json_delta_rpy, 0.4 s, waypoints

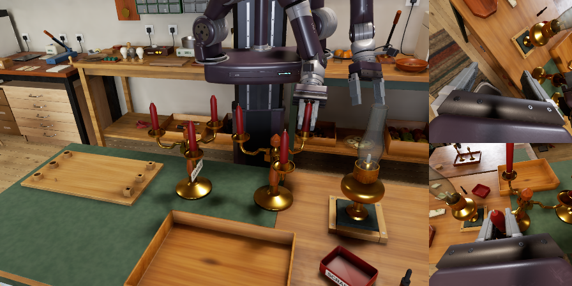R 430 99 228, 80 -21 -56, -22 -97 5, 23. L 299 314 236, 55 5 -83, 43 -87 24, 94. Base. Camera 1247 -93 633, -87 -8 -49, -6 100 -5

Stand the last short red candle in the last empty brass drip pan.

{"right": {"position": {"x": 0.0, "y": 0.0, "z": 2.0}, "rotation": {"roll": -0.1, "pitch": 0.0, "yaw": 0.0}, "grip": 0.00}, "left": {"position": {"x": 1.3, "y": -0.4, "z": -0.1}, "rotation": {"roll": 0.1, "pitch": 0.0, "yaw": 0.0}}, "base": {"forward": 0.3, "left": 0.2, "turn_left": 0.0}}
